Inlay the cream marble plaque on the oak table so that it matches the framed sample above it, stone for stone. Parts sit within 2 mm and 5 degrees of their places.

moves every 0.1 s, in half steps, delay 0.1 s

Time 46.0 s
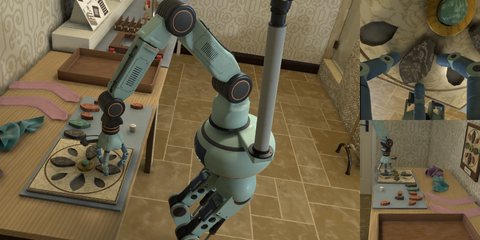C532 R462715510500600498511502599064t500457647i533519646m466518646e508584537

R492468509500490500500i503502500
R485468515500478500500
R479474524500462500500i501501500
R475482530500450500500
R471488533500444500500
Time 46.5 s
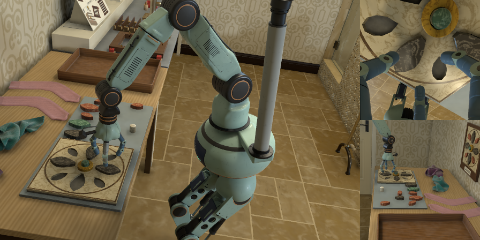C532 R459708515500600498489502599070t500457647i537521646m463521646e510580540

R471492533500440500500
R471496533500440500500
R471498533500440500500
R471500533500440500500
R471500533500438500500
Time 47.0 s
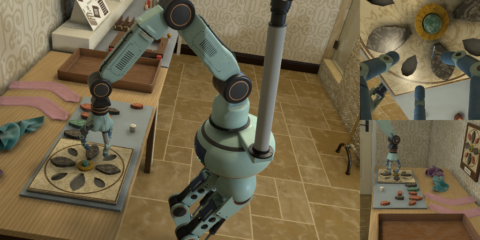C532 R450706524501600498437502578070t500457647i537521646m463521646e507581545

R471500531500440502500
R471500533502438502500
R473500533502438502500
R472502535500440500500
R471502533500440500500
